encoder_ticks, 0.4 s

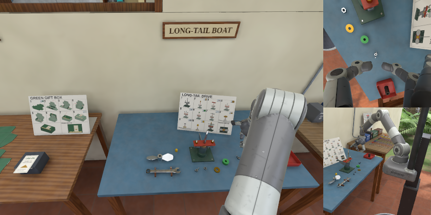R joints 30 47 -6 82 -6 57 -33, 614 -351 180, 7 1 -100, 93 -36 7, 22, tips 0 -24 158, 30 125 157, 0 21 160, -30 122 159. Torso joints 806. Base. Camera 26 154 927, 78 -2 -63, -3 -100 0
2385,2577,1982,2982,1980,2692,1667,22,0,-24,158,30,125,157,0,21,160,-30,122,159,806,0,0,2048

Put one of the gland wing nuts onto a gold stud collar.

2438,2673,1997,2934,2029,2640,1669,22,0,-24,158,30,124,158,0,22,160,-30,125,156,806,0,0,2048
